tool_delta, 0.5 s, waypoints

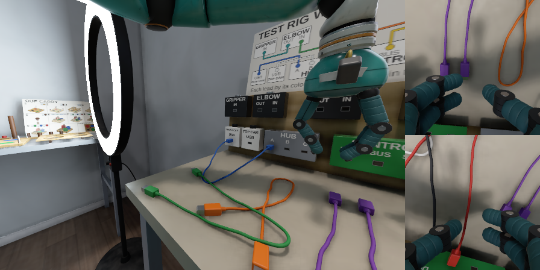R 330 58 155, 2 99 10, -95 -2 32, 21, tips 0 -20 146, 12 19 146, -12 18 146. L 226 59 230, 8 99 6, -74 2 68, 21, tips 0 19 146, 12 -19 147, -12 -19 147. Base. Head 23 9. Camera 166, 0 16 99, 100 0 0

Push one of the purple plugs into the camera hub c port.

R504485499501500506501t500499500i500500500m500500500 L489486501501499509499t500500500i500500500m500500500 B500500500 E500500
